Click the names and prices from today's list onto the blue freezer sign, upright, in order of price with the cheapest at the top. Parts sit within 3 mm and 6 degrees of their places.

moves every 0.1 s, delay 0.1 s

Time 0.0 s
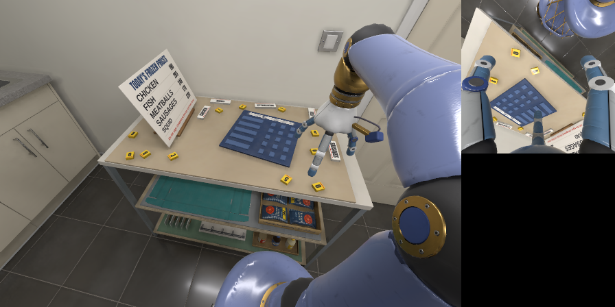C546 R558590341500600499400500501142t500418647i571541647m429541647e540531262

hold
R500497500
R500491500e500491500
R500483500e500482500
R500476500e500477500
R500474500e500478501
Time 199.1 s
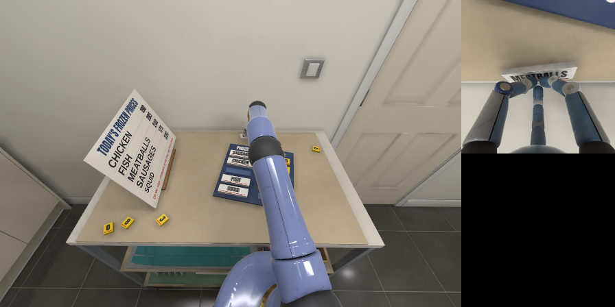C546 R527661449501587549415475546006t500490646i509506646m490506647e522589339

R516502484
R518502482t500495502i502499501
R518502482t500494502i503499501
R514502485
R511502489t500494503
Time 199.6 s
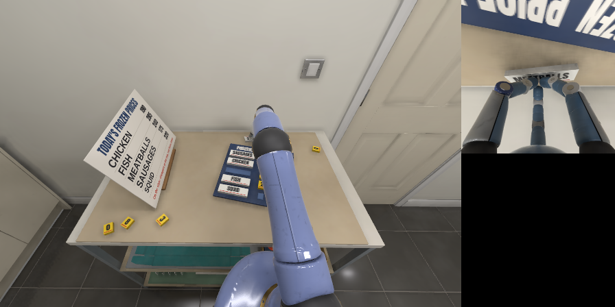C546 R534661442501587550415475545006t500491645i509507646m490506647e524578335

R506502494t500494503i503499501
Rt500494503i503499501
Rt500493503i503499501
Ri503499501
R501501500
R501495500t500493503
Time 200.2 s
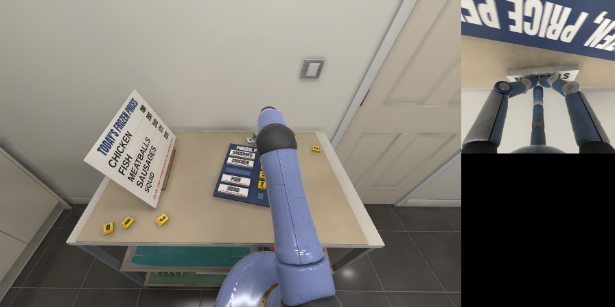C546 R537661439501587550414475546007t500489646i510506646m490506647e525575333

R501487501t500490503i506501501m497502500
R500477503499496500500t500487501i508505500m492504500
R498473506498492500500t500490498i510508499m488507500
R496480515498489500500t500489498i512509499m485508500
R494491521498488500500t500488498i514510500m484509500
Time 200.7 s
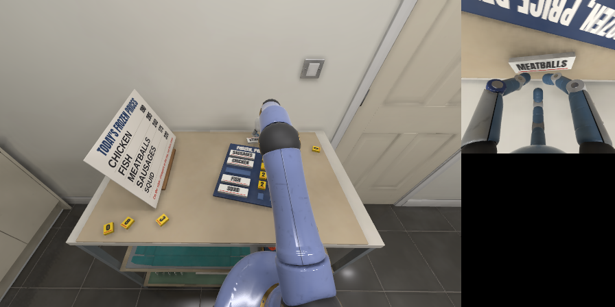C546 R537653440499588548412476541027t500475648i518509647m484509646e527574333

R496502517499492500500t500485499i516510500m483510500
R499507508500496500500t500483500i517510500m483510500
R500506502t500482500i517509500m483510500
R500503501500499501500t500499500i501501500m499501500
R500501500t500499500i501501500m499501500
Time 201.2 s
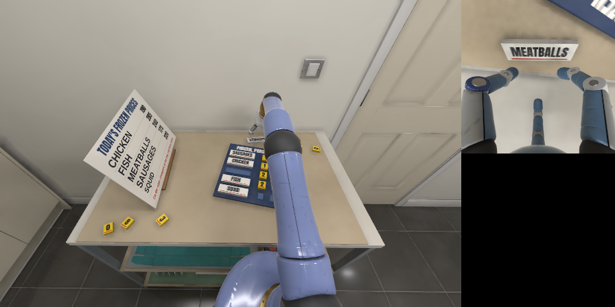C546 R535653446493589546408477531078t500452647i540523647m460523647e531583338

Rt500497500i504502500m497502500
Rt500488500i511506500m489506500
Rt500484500i514508500m485508500
Rt500482500i516509500m484509500
Rt500485500i516509499m484509499
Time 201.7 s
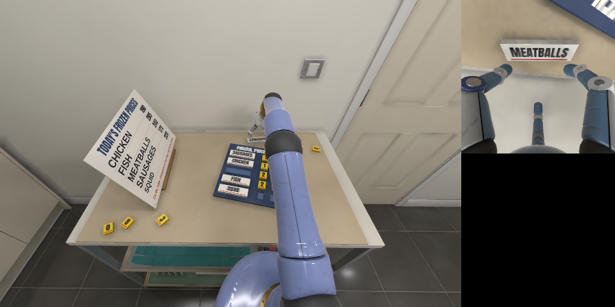C546 R535653446492589545408476530099t500442647i550529647m450529647e532583338

Rt500485500i516509499m484509499
Rt500488500
Rt500492500i506504500m494504500
hold
hold
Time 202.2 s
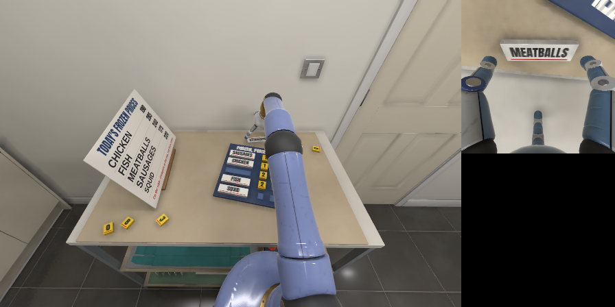C546 R535653446492589546408476530142t500419647i570541646m429541646e532583338

hold
hold
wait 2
R499507501500501500500
R498514502
R498515502500501499500
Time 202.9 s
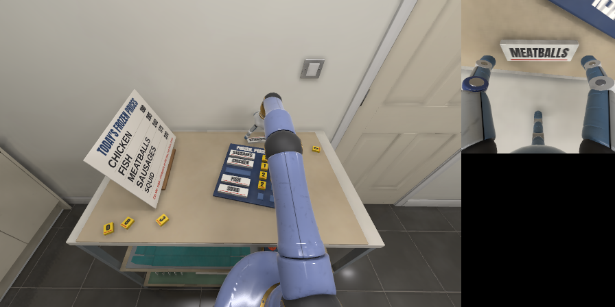C546 R535654447492589546408476531142t500418647i571541647m429541647e531584338

R499511501t500503500i498498500m502498500
R500507500t500503501i496498502m504497502
R500505500t500506502i491495503m509495503
Rt500501500i499499500m501500500
Rt500503500i496497501m504498501
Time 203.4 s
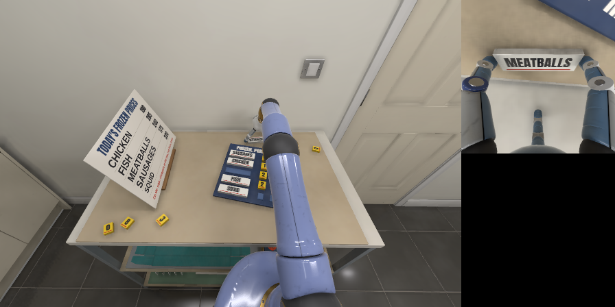C546 R534660447493589545408477532140t500422648i567539648m433538648e531587339

Rt500507501i492494502m507496502
Rt500508502i489493503m510494503
Rt500508502i489492503m509495502
Rt500509501m506496500
Rt500510502i492490502
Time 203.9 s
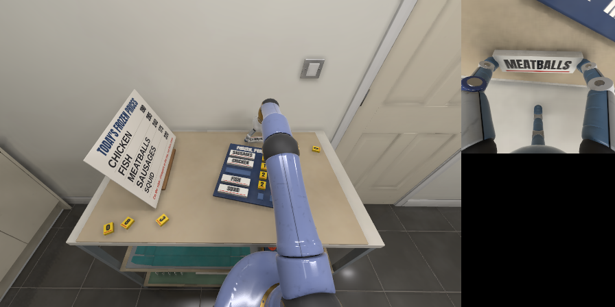C546 R534660447493589546408477532128t500424648i563539648m443533651e531587339

Rm502499500
hold
R500498500
R500492500i493488502
R499485498500502500500
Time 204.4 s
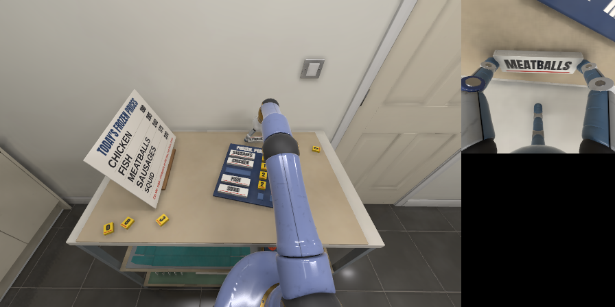C546 R534660447493589546408477532125t500424648i563540648m447531651e531587339

R498480488500511501500
R495479477500522501500e468465480
R493481466500532500500
R492486459500538500500
R492489458500541500500
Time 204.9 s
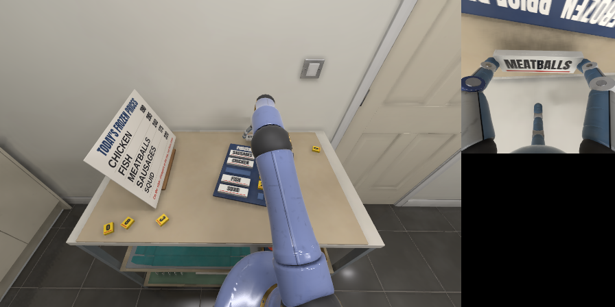C546 R533651439506589546421476556125t500424648i564539648m447531651e519574332

R492492461499542499500
R492494463499543499500
R492495464499543499500t499509502i492488503e461517488
R493496465499543499500e469521494
R493497467499542499500e478521499
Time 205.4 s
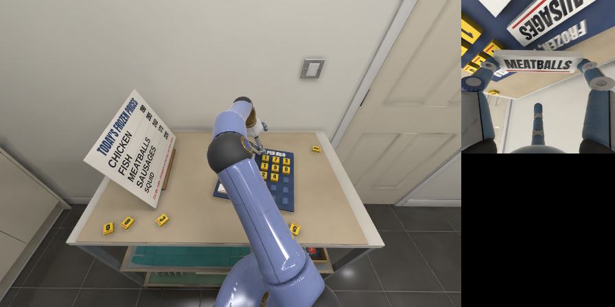C546 R530647418535589530481476595125t500424648i564539648m447531651e496572320

R493497468499542499500e486520503
R494498468499542500500e493519506
R494499468499542500500
R494498468499542500500
R494498467499543500500
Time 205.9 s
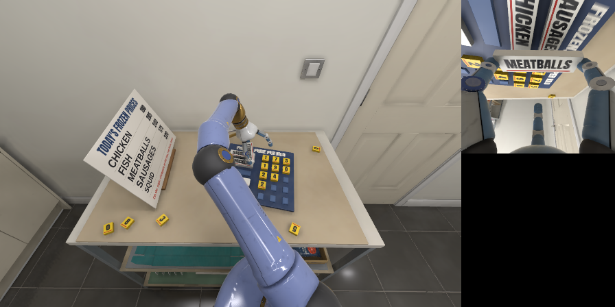C546 R527645400546589497551476582126t500424648i565538648m447531651e489580321

R493499467498543500500
R493499467498542500500
R493499466499542500500e501501502
R491499464499542501500e498497497
R488500466499542501500e497495495
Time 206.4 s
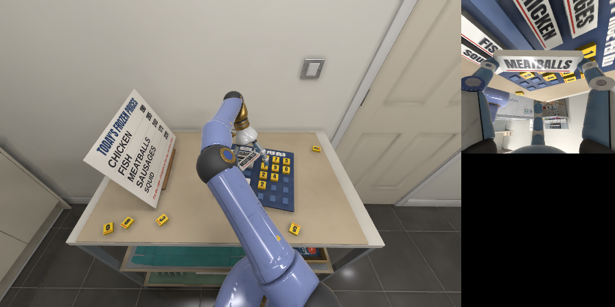C546 R523644381532588466594476524126t500424648i565538648m447531651e490582322

R480503478499542501500e503496501
R471507493499541501500e513494506
R470512506499537501500t499509502i492488503e518498511
R474513512499531501500e518502513
R483513511499521501500e513504510
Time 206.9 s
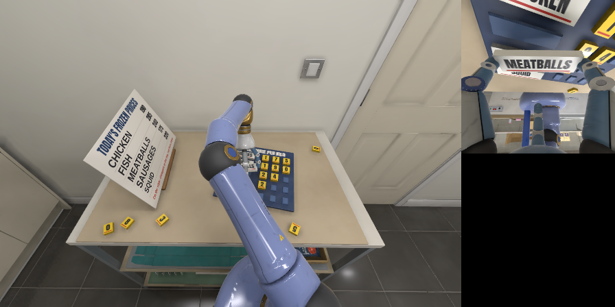C546 R510647373500588453586476455126t500424648i565538648m447531651e493580323

R492511506500512501500e508501506
R497507502501506501500
R499503501501503500500
hold
R500500500
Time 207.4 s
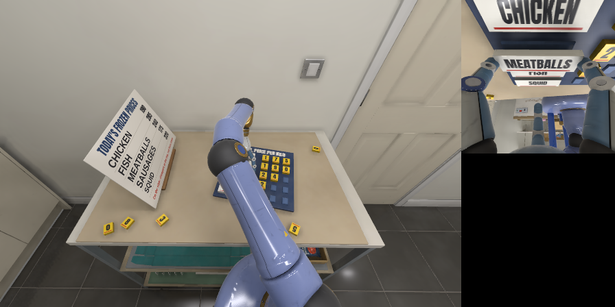C546 R505651376489588454574476437126t500424648i565538648m447531651e496581326

R500499500500500501500
hold
R500501500
R501503501499500501500
R501506502498501502500
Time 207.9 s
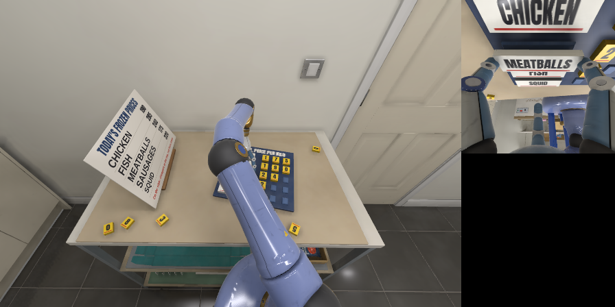C546 R505652376489588454574476437126t500424648i565538648m447531651e497581326

R501507502
R501507501
R500506500
R500505500
R500504500
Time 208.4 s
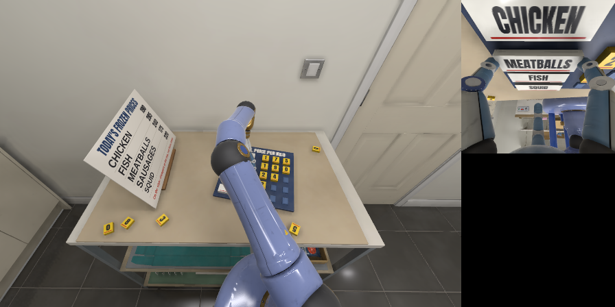C546 R506655377487587452574477437126t500424648i565538648m447531651e498583328

R500504500
R500503500
R500503500
hold
hold
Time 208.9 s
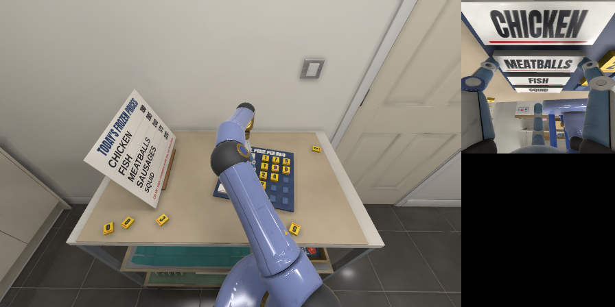C546 R505656377487587453574477437126t500424648i565538648m447531651e498584328

R500503499499500501500
hold
Rt499506502i493492503
R500501499t500502501i498497501
R500500499t500499500i501500500
Rt500499500i501500500m499501500
Rt500498500i502501501m498501501
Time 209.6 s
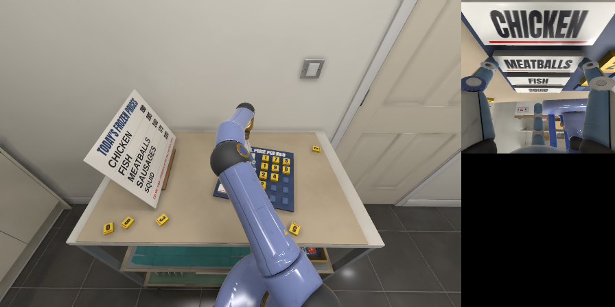C546 R505656377487587453574476437127t500423648i566539647m447531651e498584328

R501500500t500498500m497502501
Rt500494499i502500500m493504500
Rt500496499i504500499m490506498
Ri505500498m489506496
Ri506500498m491505496
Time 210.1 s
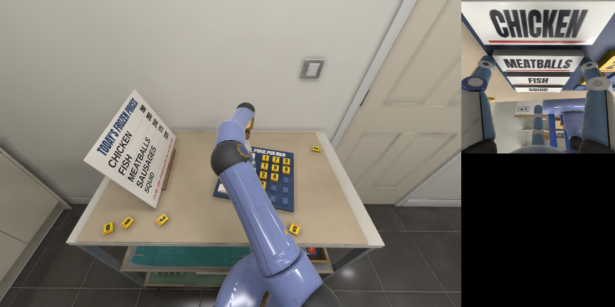C546 R506656377487587452574476437138t500418647i567541648m439535651e498584329

R500499500i506500498m494503497
R500492500m496502498
R500486500
R501489499i499500500e507490499
Rt500501500e511488500
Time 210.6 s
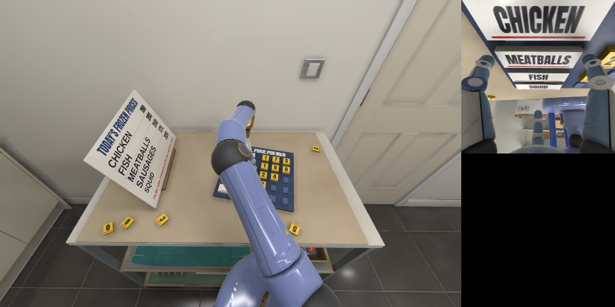C546 R505653377487587452574477437142t500417646i573541646m430540647e498582328

Ri498500500e514488501
R500499500t500502500i497499500m502499500e515487500
R496496490501499500500t500507500i493497500m506496500e508478491
R492492476502499501500t500512500i489494500m510494500
R485491460503497501500t500511500i489494500m510494500
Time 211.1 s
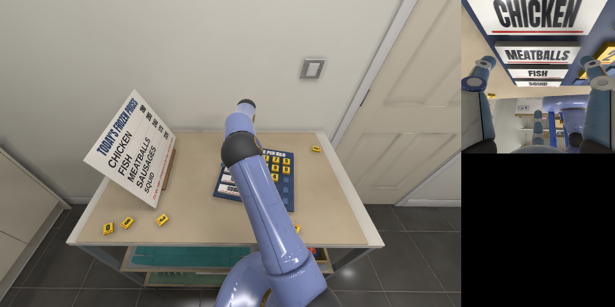C546 R505652375487587452574477437142t500421647i568539647m432539647e504575327

R481493450504496501500t500509500i490494500m510495500
R478495445504496501500t500506500i490494500m510495500
R477496444504495501500t500505500i489494500m510494500
R476498445504495501500t500505500i490494500m510494500
R474498445505495501500t500507500i490494500m510494500
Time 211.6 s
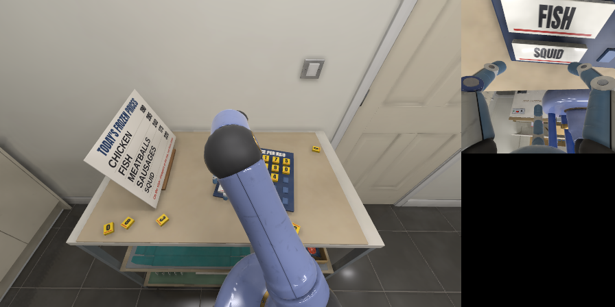C546 R495649350488590458579483441107t500436647i552530647m448530647e499554304

R473498446505494501500t500508500i490494500m510494500
R471499447505494501500t500509500i490494500m510494500
R468500448505494501500t500509500i490494500m510494500
R466499450505493501500t500509500i490494500m510494500
R464499451505493501500t500509500i491495500m509495500e510489467
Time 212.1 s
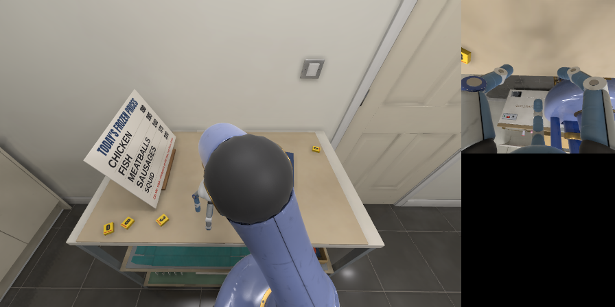C546 R480649322491594466585490448076t500448647i537521647m463521647e503540281

R464500451505493501500t500511500i495498500m505497500e507492469
R464500451505493501500t500512500i497498500m504498500
R464500451506493501500i499500500m501499500
R461500454506494501500t500503499i494496498m506496498
R456500459505494500500t500502500i499499500m501500500
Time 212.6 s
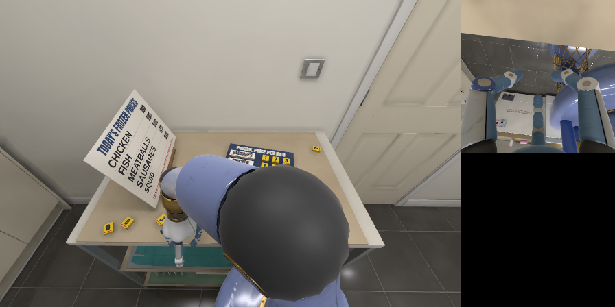C546 R461649296494597476591496459052t500464647i529517647m472516647e508536266

R450501470505493500500t500502500i499499500m502499500
R446501483505493501500t500506499i497498499m504498499
R444501500505493501500t500503500i501501500m499501500
R444502515505493500500
R447504527505494500500i503502501
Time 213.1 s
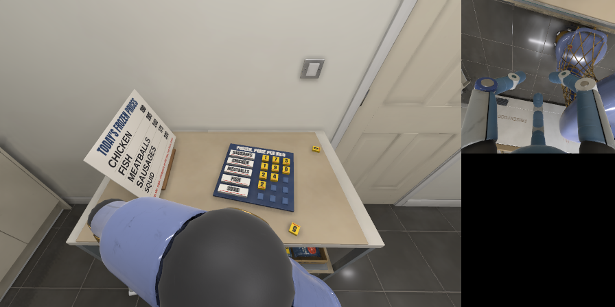C546 R435650284497599485596499470043t500469646i525514646m476514646e495541259

R451504534505494501500e459531508
R454504539505494501500
R455504541505494500500
R457506543504495500500
R460507545504495500500
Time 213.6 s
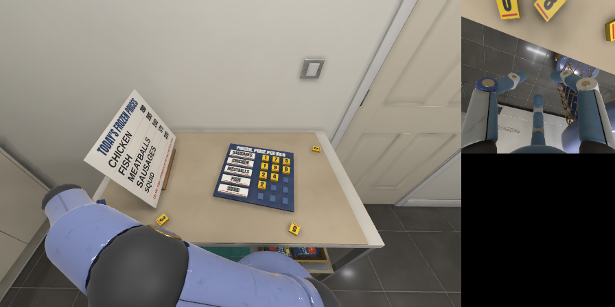C546 R409652301500600494598499482048t500468647i528516646m473516646e473559264

R466508542504496501500
R472509536503497501500
R482509525502498501500
R491508516
R497505509
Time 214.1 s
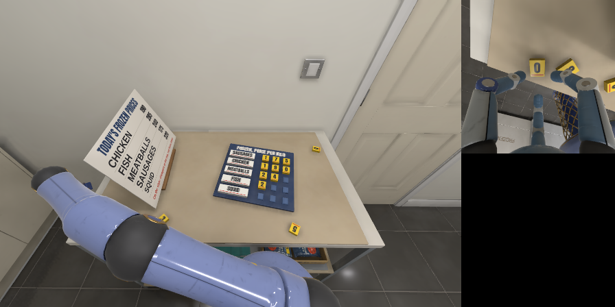C546 R392656319501600499599499488048t500468647i528516646m473516646e461581279

R499502504
R500501502
R500500501
hold
hold
R501506501501499499500
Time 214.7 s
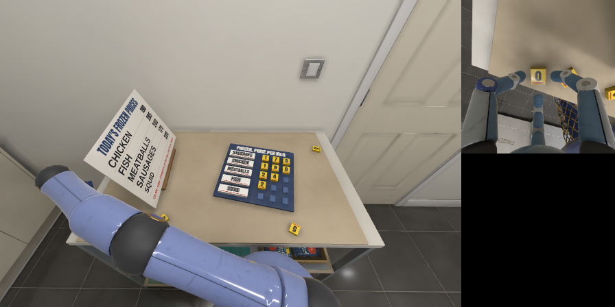C546 R391658322500600499599500488048t500468647i528516646m473516646e460584281

R501513501
R500515500
R500511500t500503500i498499500m502499500
R500508500t500503499i497498499m503498499
R500505500t500506498i492495498m507495498
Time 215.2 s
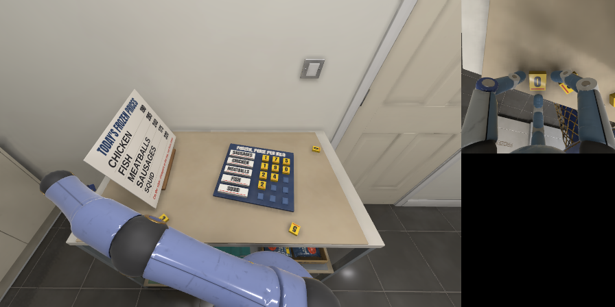C546 R391663322501600500599499489047t500469647i527516646m473516646e459586281

Rt500501500i499500500m500499500
Rt500503499i497498499m503498499
Rt500499501i501500501m499501501
Rt500505501i495497501m505498501
Rt500509501i492496501m508496501
Rt500502499i497498499m503498499
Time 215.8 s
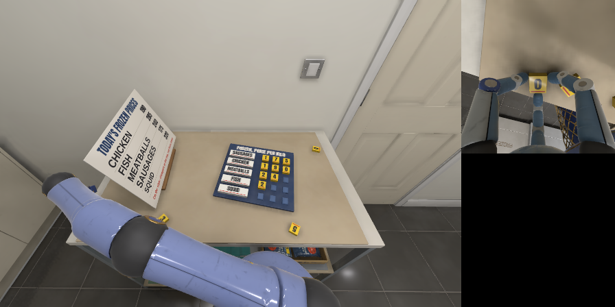C546 R391664322501600500599499489037t500473646i523513646m477513646e459586281

Rt500504497i494496496m506496496
Rt500506496i490494494m509494494
Ri491494495m509495496
Ri492495496m507496497
Ri492495497
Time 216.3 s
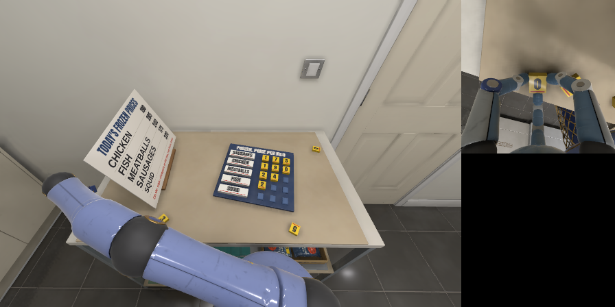C546 R391664322501600500599499489031t500475646i520512645m480511645e459586281

hold
hold
R500492500
R502484499501499500500
R512479492506490500500
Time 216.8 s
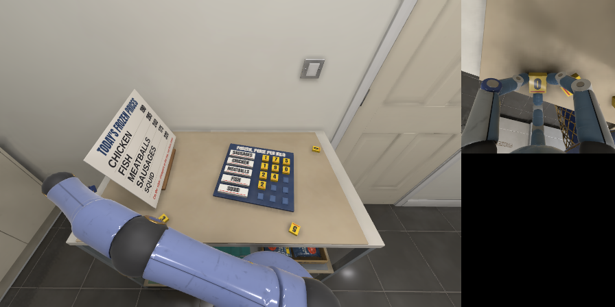C546 R391663322501600500599499489031t500475646i520512646m480511645e460586281

R525479485513481498500
R541481483516477497500
R552484488516479496500i493494496m507497497
R559488498512487497500
R560491507507495498500
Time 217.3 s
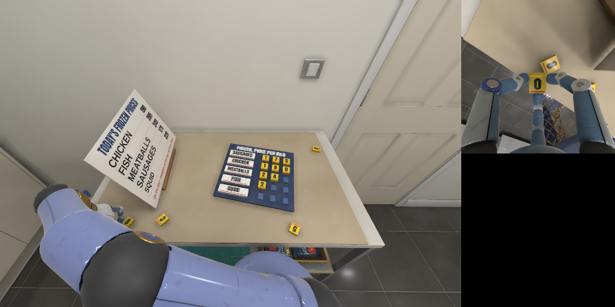C546 R407654317500598520598496518031t500475646i520512646m480511645e470562263

R560493514503502499500
R560494518500506500500
R560495523498510501500
R561495528495515502500
R562496532493519503500
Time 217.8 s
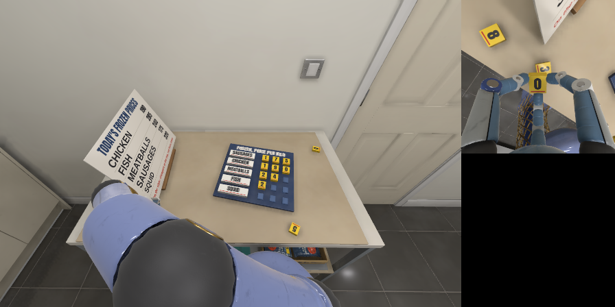C546 R438650324500597525599496515031t500475646i521511645m481511645e488545261

R561497534491521504500
R560497535491522503500
R560497535491523502500
R560498533492522502500e507501523
R560499531492520501500t500507497m506496498
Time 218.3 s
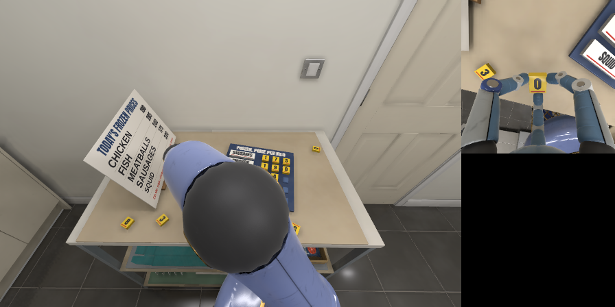C546 R470648341500599510597502477031t500475646i521511645m481511645e500540273

R560499530493518500500
R560500529495517500500
R560501524497513500500
R560501520499509500500
R560501518500507499500
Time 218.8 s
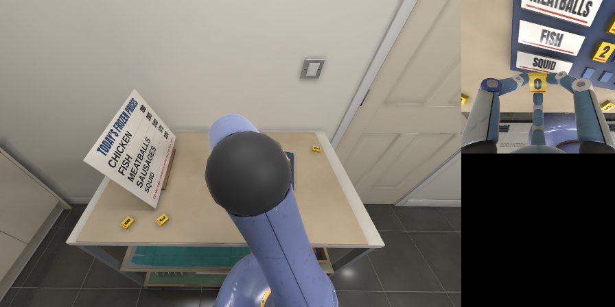C546 R501648355500600499585500447031t500475645i521511645m480511645e504542286

R560502518501507499500
R559503518501506499500
R559504518500506499500
R559505518500506499500
R557507517501505499500
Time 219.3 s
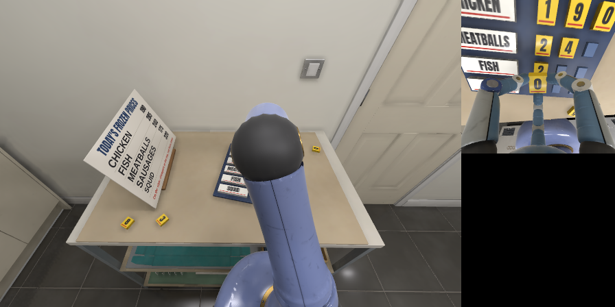C546 R533649365500600499578500437031t500475645i521511645m480511645e511545299

R550509515501504500500
R541511512500504500500
R526510508
R513508504501501499500
R505505501
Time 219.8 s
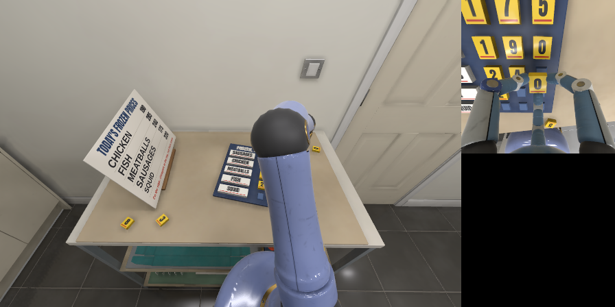C546 R556654371499600498573499432031t500475645i521511645m480511645e519551312

R501503500
hold
hold
hold
R499505498499500500500
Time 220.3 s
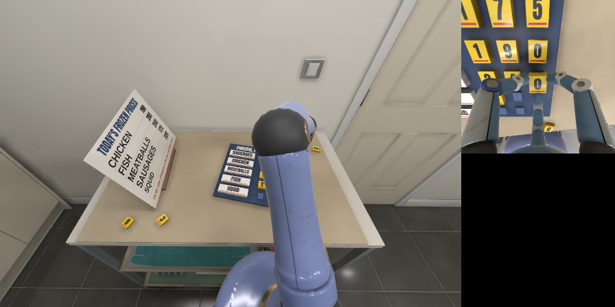C546 R557656372500600499573500431031t500475645i521511645m480511645e519552313

R498509497
R499510498499501500500
R500508499
R500506500
R500505500
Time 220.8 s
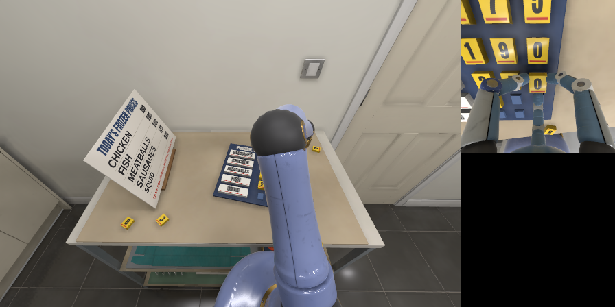C546 R557660371500600498572499431031t500475645i521511645m480511645e519553315

R500504500i492494497m505495498
R500504500
R500504500
R500504500
hold
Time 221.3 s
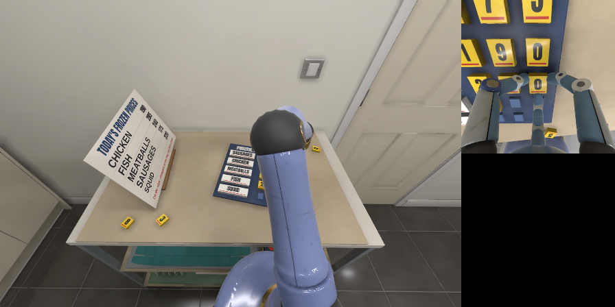C546 R557662371500600498572499431031t500476645i521511645m480511645e519554316

hold
R499502500
R499501500
hold
Rt500505498i494495497m504497498
R500501500t500502499i498498499m501499499
R500499500t500499500i501500500m499500500
R500493500m499500500
R501485501500498500500
R506478506501488500500t500499500i500500499m499501500
R512477513502477499500t500494500i504503500m494504500
